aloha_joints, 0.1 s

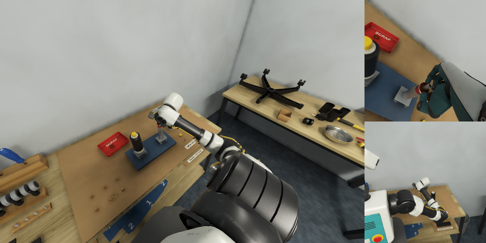R joints 9 45 115 33 -80 25, 474 -407 177, 0 0 -100, 99 -15 0, 12, tips 17 28 106, 18 65 107, 6 44 67, -10 41 59, -21 41 54. Torso joints 336. Base. Head -51 42. Camera 64 -70 701, 43 -58 -69, -78 -62 3
[0.155, 0.779, 2.002, 0.578, -1.394, 0.437, 0.12, 0.017, 0.028, 0.106, 0.018, 0.065, 0.107, 0.006, 0.044, 0.067, -0.010, 0.041, 0.059, -0.021, 0.041, 0.054, 0.336, 0.000, 0.000, 0.000, -0.896, 0.739]

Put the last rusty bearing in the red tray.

[0.162, 0.782, 2.006, 0.582, -1.403, 0.439, 0.09, 0.017, 0.030, 0.105, 0.018, 0.061, 0.106, 0.006, 0.044, 0.067, -0.010, 0.041, 0.059, -0.021, 0.041, 0.054, 0.336, 0.000, 0.000, 0.000, -0.896, 0.739]
